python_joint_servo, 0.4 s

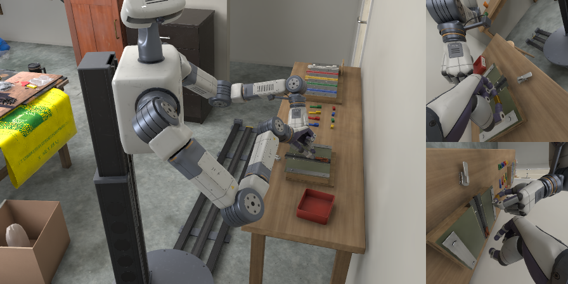R joints 41 17 -61 105 5 -65 -17, 588 29 95, 72 -26 -64, 34 94 -1, 10, tips 15 29 124, 15 65 125, 6 44 74, -10 40 66, -21 39 59. L joints 42 29 -32 84 79 -89 -83, 564 149 63, 22 -8 -97, 33 94 0, 8, tips 18 -31 107, 18 -63 109, 7 -45 63, -10 -43 56, -22 -42 50. Torso joints 710. Base. Camera 178 -1177 925, 4 84 -54, 100 -5 -1
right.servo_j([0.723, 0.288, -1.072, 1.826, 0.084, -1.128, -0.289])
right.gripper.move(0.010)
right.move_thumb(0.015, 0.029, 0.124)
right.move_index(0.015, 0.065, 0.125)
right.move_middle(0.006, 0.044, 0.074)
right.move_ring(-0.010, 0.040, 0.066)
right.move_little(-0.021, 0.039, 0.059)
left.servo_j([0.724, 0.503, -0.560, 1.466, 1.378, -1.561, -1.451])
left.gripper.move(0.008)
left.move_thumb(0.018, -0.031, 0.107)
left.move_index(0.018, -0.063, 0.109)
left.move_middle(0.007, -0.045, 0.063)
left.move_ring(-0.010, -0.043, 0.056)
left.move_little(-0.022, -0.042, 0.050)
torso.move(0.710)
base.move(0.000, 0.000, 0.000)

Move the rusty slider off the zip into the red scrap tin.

right.servo_j([0.732, 0.153, -1.100, 1.565, 0.013, -0.992, -0.268])
right.move_index(0.015, 0.065, 0.126)
right.move_middle(0.006, 0.043, 0.074)
right.move_ring(-0.010, 0.040, 0.065)
left.servo_j([0.573, 0.630, -0.400, 1.516, 1.451, -1.386, -1.767])
left.gripper.move(0.000)
left.move_thumb(0.019, -0.051, 0.095)
left.move_index(0.022, -0.040, 0.093)
left.move_little(-0.021, -0.042, 0.051)
